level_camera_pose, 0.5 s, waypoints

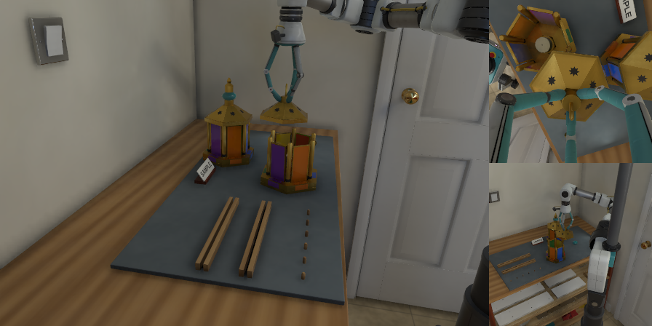R 121 220 1017, 0 100 1, -47 -1 88, 22, tips 0 -15 199, 14 9 199, -17 11 199. Base. Camera 441, 1 38 92, 100 -2 0
R530555504500600501453499588022t500500500i500500500m500500500 B500500500

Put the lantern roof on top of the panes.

R533558478499600501457499590007t500516494i480489492m521486492
